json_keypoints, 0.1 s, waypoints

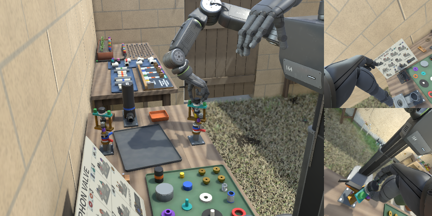R 441 -207 1054, 0 1 -100, -96 27 0, 29, tips 13 19 104, 20 60 105, 5 60 105, -8 34 55, -18 33 50. L 542 342 1388, 0 0 -100, -100 0 0, 81, tips 13 10 103, 18 -89 104, 3 -90 105, -11 -90 102, -24 -88 86. Base. Camera 904 849 1522, -26 -88 -40, -96 29 -3
{"right": {"points": [441.5, -208.0, 1173.6, 464.9, -213.4, 1053.5, 417.8, -200.1, 1053.7], "thumb": [12.5, 18.5, 104.4], "index": [19.9, 60.0, 105.0], "middle": [5.2, 60.1, 105.4], "ring": [-8.4, 33.6, 55.5], "little": [-17.7, 33.0, 49.5]}, "left": {"points": [542.7, 342.2, 1508.5, 492.0, 342.1, 1388.6, 592.6, 342.1, 1388.3], "thumb": [12.6, 10.3, 103.3], "index": [17.7, -89.0, 104.3], "middle": [3.3, -89.5, 105.3], "ring": [-10.5, -90.1, 102.1], "little": [-23.6, -87.9, 85.7]}, "base": [0.0, 0.0, 0.000]}

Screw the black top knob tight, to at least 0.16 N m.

{"right": {"points": [441.6, -209.7, 1173.4, 465.1, -215.8, 1053.4, 417.9, -203.0, 1053.5], "thumb": [12.6, 18.9, 104.7], "index": [19.8, 59.3, 105.3], "ring": [-8.4, 34.0, 55.2], "little": [-18.3, 33.1, 48.8]}, "left": {"points": [542.8, 340.2, 1508.9, 492.3, 340.3, 1389.0, 592.9, 340.3, 1388.8]}, "base": [0.2, 0.2, 0.000]}
